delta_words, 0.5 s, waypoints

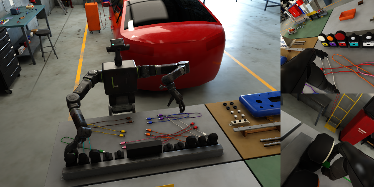R -489 1138 962, 1 99 -14, -99 -1 -11, 19, tips 15 29 124, 23 63 126, 6 64 126, -10 43 56, -22 42 51. L 228 976 1279, -9 99 -10, -76 0 65, 96, tips 15 12 123, 24 -105 124, 6 -106 125, -10 -40 66, -21 -39 60. Base. Camera 1191, -2 55 84, 100 3 0

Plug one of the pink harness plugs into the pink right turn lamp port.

R left 1 away 3 open 5t500497500i500502499m500503500r500498504l500499503 L right 0 tipaway 0t500500500i500500500r500500500l500500500 B500500500
